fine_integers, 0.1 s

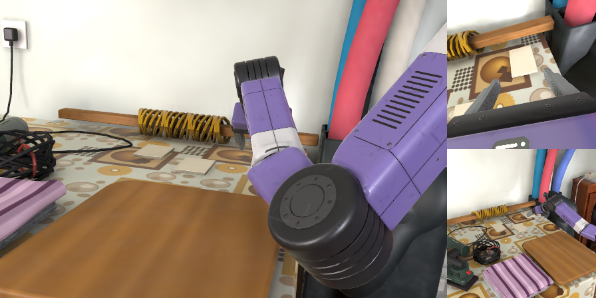R 639 -340 53, 0 -79 -62, -100 0 0, 90. Camera 550 602 289, 18 -95 -26, -98 -20 6
63853,-34027,5340,16752,-16847,8175,9000

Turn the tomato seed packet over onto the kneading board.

63841,-34260,5222,16752,-16825,8198,9000
